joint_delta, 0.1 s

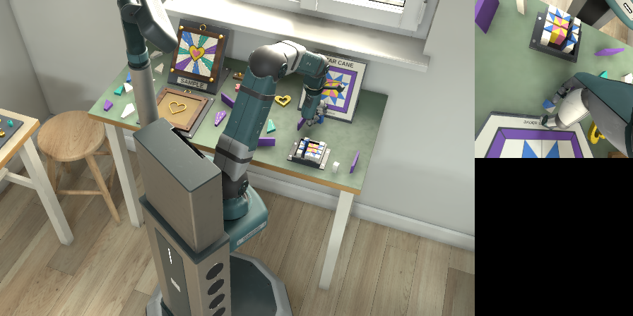R joints -14 26 104 50 -166, 559 103 806, 60 0 -80, -80 0 -60, 12, tips 17 22 124, 19 57 108, 6 40 64. Torso joints 468. Base. Camera -520 -737 2108, 42 51 -75, 76 -64 0

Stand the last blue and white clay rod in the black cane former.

R500500500500500497t500504500i500500500m500500500
